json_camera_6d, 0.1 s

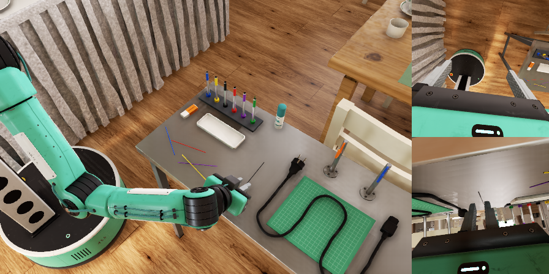R 101 130 881, 53 -12 84, -77 -48 42, 17. L -278 -580 994, 5 60 80, 75 51 -43, 110. Camera 821, -5 -60 -80
{"right": {"position": [0.101, 0.130, 0.881], "rotation": [-0.351, 0.870, 0.348, -0.772, -0.479, 0.419], "gripper": 0.017}, "left": {"position": [-0.278, -0.580, 0.994], "rotation": [0.662, -0.619, 0.424, 0.748, 0.507, -0.429], "gripper": 0.110}}

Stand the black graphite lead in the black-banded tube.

{"right": {"position": [0.101, 0.131, 0.881], "rotation": [-0.352, 0.869, 0.347, -0.774, -0.479, 0.414], "gripper": 0.017}, "left": {"position": [-0.278, -0.580, 0.994], "rotation": [0.662, -0.619, 0.423, 0.748, 0.506, -0.429], "gripper": 0.110}}
